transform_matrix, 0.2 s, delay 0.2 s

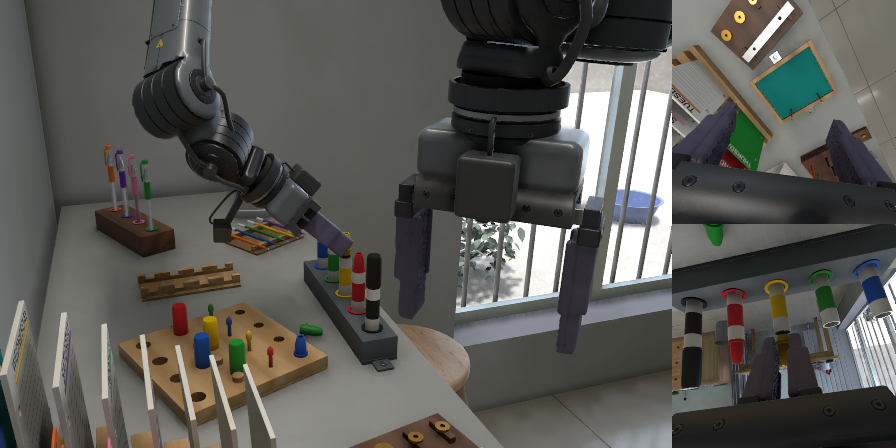R 110 -289 116, -51 52 -68, -72 -70 0, 13. L 463 -13 239, 0 0 -100, 0 100 0, 94. Base. Camera 860 63 442, -85 -40 -34, -43 90 1
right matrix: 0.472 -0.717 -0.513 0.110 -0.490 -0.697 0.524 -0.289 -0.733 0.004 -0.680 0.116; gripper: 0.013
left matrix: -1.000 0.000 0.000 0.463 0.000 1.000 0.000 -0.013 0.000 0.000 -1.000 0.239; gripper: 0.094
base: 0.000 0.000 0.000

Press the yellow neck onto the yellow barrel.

right matrix: 0.474 -0.717 -0.512 0.110 -0.492 -0.697 0.522 -0.290 -0.731 0.004 -0.683 0.110; gripper: 0.000
